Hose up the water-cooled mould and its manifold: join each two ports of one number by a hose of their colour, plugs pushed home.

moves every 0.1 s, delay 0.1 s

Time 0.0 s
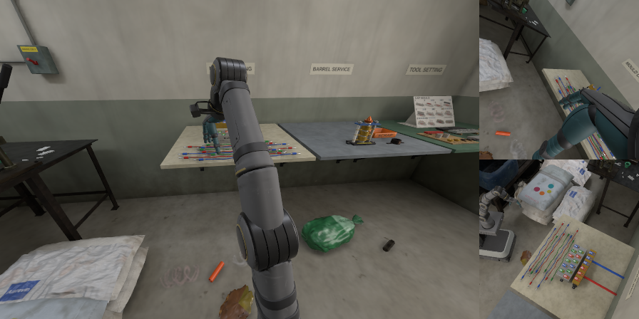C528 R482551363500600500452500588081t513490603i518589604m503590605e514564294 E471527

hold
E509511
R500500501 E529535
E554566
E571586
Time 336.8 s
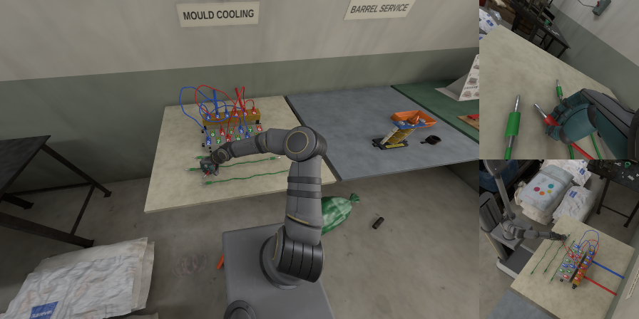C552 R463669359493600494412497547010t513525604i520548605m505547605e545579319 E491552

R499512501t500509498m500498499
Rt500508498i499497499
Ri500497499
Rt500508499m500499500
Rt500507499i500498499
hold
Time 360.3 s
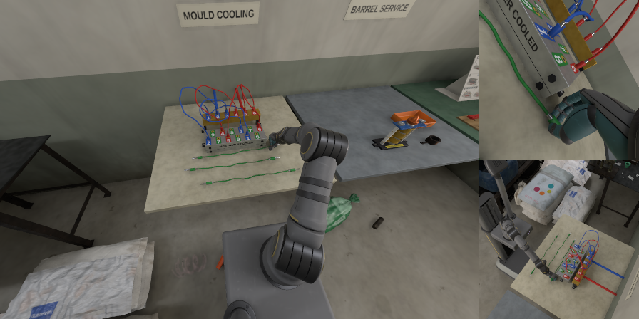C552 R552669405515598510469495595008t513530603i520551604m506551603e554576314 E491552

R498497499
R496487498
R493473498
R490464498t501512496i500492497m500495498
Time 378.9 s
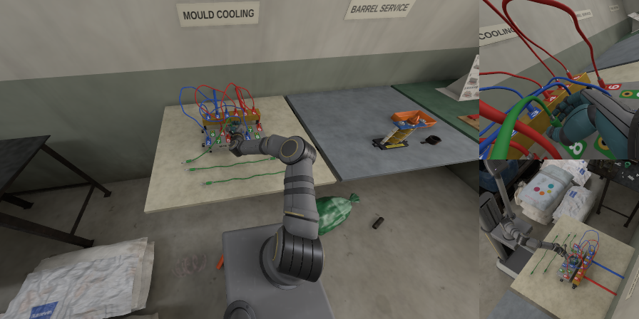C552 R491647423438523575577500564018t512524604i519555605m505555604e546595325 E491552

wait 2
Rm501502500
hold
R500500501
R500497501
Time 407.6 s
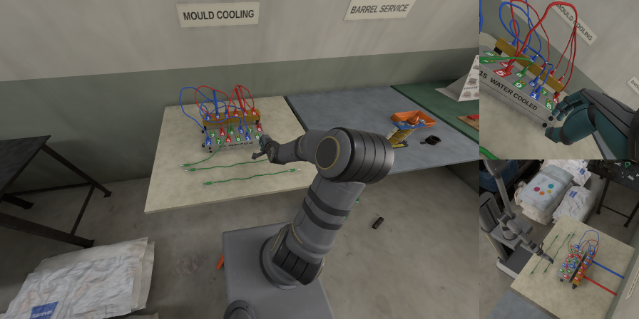C552 R531648382489592536502464593021t513523605i520556606m506557605e549555290 E491552

R519516498489487484500
R519517498489486485500
R518519499489486486500
R518521499488485487500
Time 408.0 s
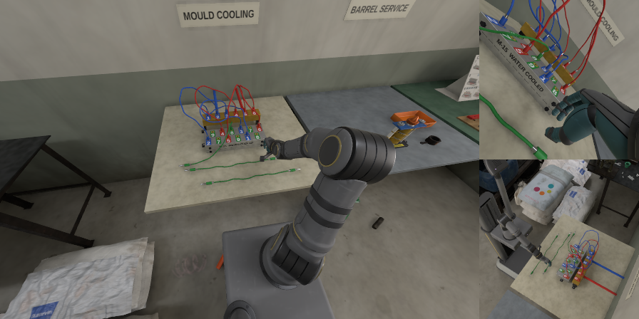C552 R538653380502597524482477596021t513523605i520556606m506557605e551556291 E491552

R516520499488486488500
R514517499490487490500
R509512500493491493500
R505507500496495496500
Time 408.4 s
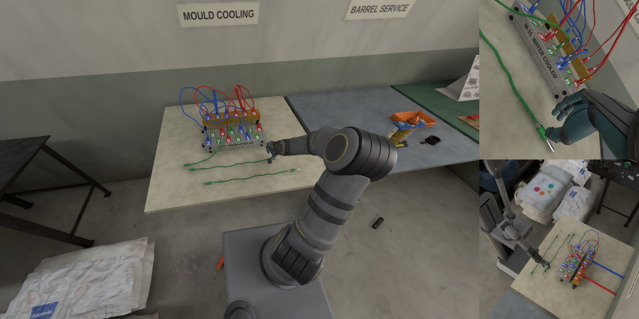C552 R544660379512598512464493593021t513523605i520556606m506557605e557560294 E491552

R502503501498498498500
hold
hold
hold
hold
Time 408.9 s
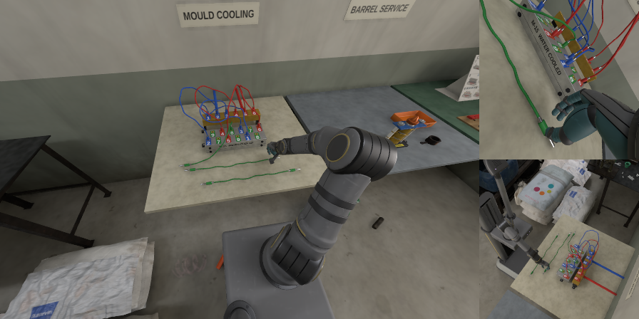C552 R545661379515598510461497592021t513523605i520556606m506557605e558561295 E491552

hold
R499500500
hold
R498500500
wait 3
R502512504500499500500
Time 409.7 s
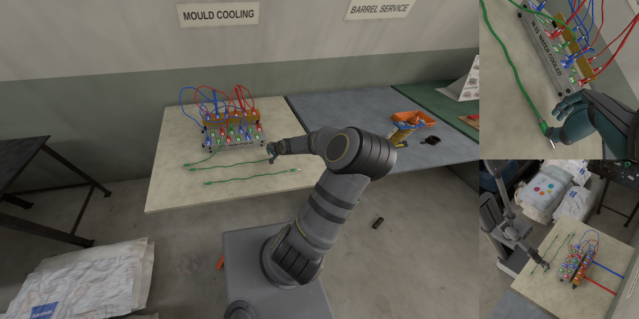C552 R545661379515598510461497592021t513523605i520556606m506557605e558561295 E491552

R503523506501498500500
R503529506
R501525504500498500500
R500516502500499500500
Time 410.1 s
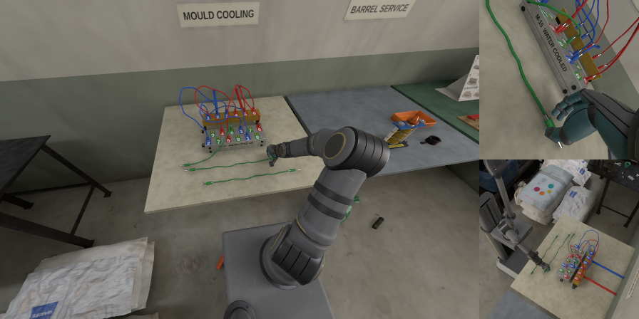C552 R546668380514598511460496591021t513523605i520556606m506557605e559564299 E491552

R500509501
R500507501
hold
Rt501500500
hold
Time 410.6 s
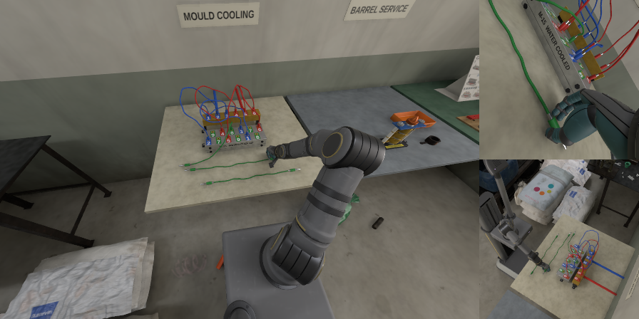C552 R546669381514598511459496591021t512522604i520556605m506557605e560566302 E491552

hold
Rt501504500i500495500m500495500
hold
Ri500495500m500495500
Rt501506500i500493500m500495500
Rm500495500
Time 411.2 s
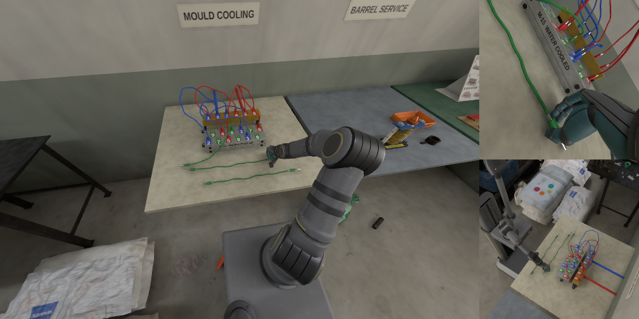C552 R546669381514598511459495591018t512522605i520554606m506552605e560566302 E491552

Rt501506500i500492499m500495500
Rt500501500i500491499m500495500
Ri500491499m500500499
Rt500506498i499494498m499497498
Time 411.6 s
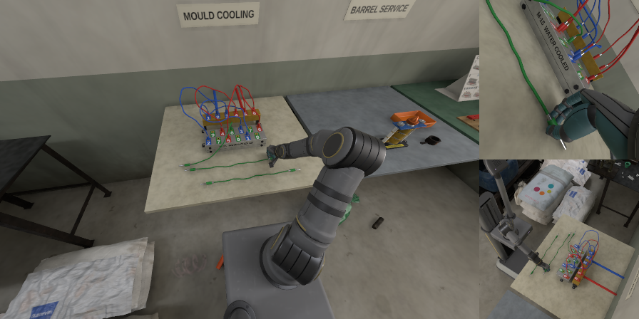C552 R546669382514598512459494591011t513526605i520551607m506548606e561566302 E491552

Rt501516495i498490496m499493496
Rt502524491i497486494m499489495
Rt503525489i497484493m499488494
hold
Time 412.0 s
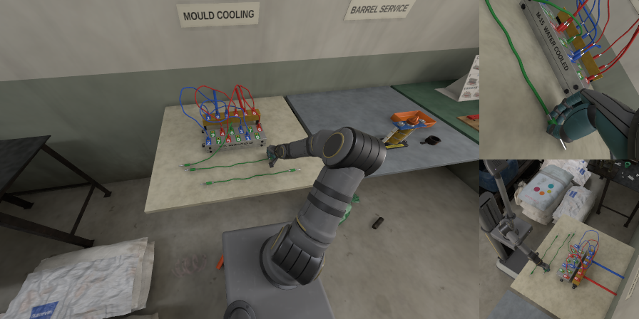C552 R546669382513598513459494591008t513528604i521551607m505547605e561566301 E491552

Rt502523490
hold
hold
R500503497
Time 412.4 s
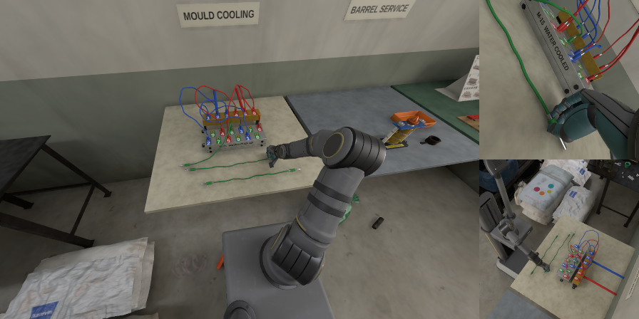C552 R546669382514598512459494591007t513529604i521550606m504547605e561566302 E491552

R498494497
R495482497
R491467498
R491467499t502517494i497489496m501491496
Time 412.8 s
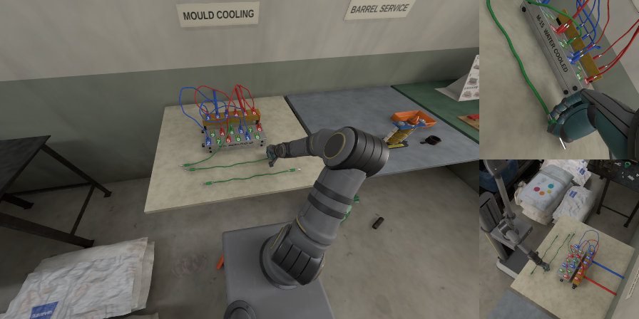C552 R545666380514598511459496591007t512529604i521549606m504547605e560565300 E491552

R494478499
hold
hold
hold
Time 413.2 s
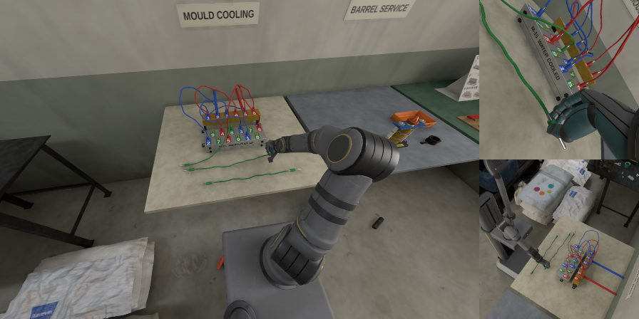C552 R543658380514598511459496591007t512528604i521549606m506547605e558561295 E491552

R498497503502505504500
R496493504505510508500
R494490505507514512500t503519493i497491497
R494489504508515514500
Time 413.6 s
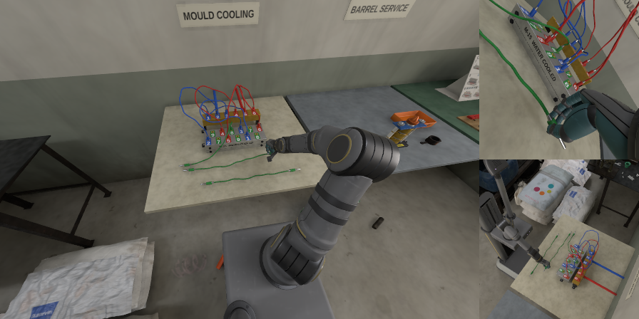C552 R542657381510599513466491593008t512528604i521549606m506547605e558560294 E491552

R494489504508516515500
R494489505508516515500
R493489505508516515500
R493489505508515516500e503499496
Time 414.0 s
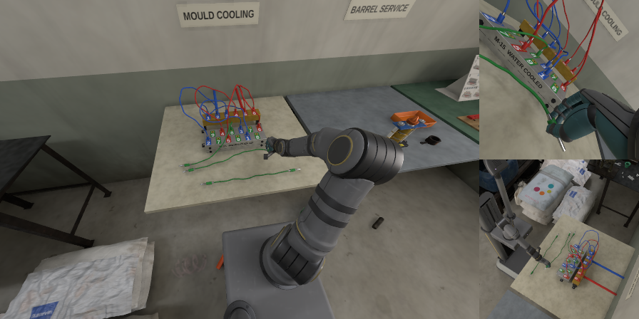C552 R540653382496597522487477596008t514528605i520550606m506546605e557559292 E491552

R493489504508514516500e505500496
R493490505508514517500e507501497
R492490504508514517500e505502498
R492490505508513518500
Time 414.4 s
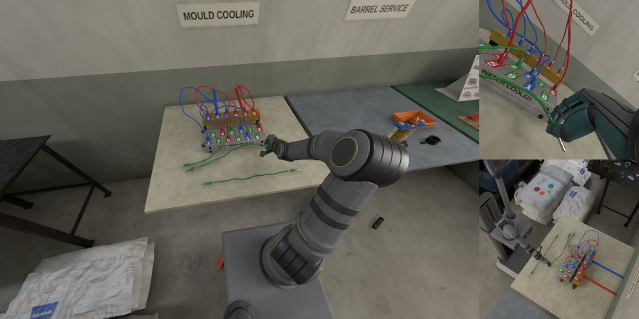C552 R537649384482592534509467594008t514528605i520550606m506546605e557558291 E491552

R492491504508512518500
R491492505508512518500
R490493504508512518500
R489493504508511519500
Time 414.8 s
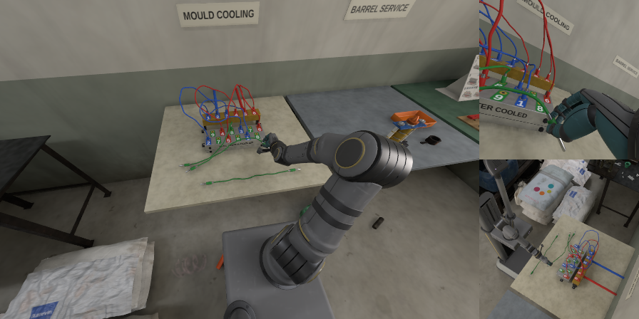C552 R534645385469583546530463588008t514528605i520550606m506546605e560559291 E491552

R489494504508510520500
R489494504508509520500
R489495505508509520500
R488496506508509520500
